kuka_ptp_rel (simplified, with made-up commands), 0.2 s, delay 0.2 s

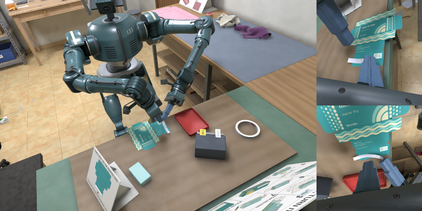R joints 90 10 -80 53 99 -85 -49, 591 -11 73, -1 34 -94, -100 -2 0, 0. L joints 102 37 -122 98 138 -6 90, 554 27 35, 41 -76 -51, -78 0 -62, 0. Torso joints 253. Base. Camera 1166 -223 693, -70 26 -66, 42 90 -9

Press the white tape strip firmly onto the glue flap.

R: GRIP(0.4)
L: PTP_REL {A1 4.60, A2 -1.91, A3 -5.73, A4 2.21, A5 0.89, A6 3.92, A7 2.98}
L: GRIP(0.3)
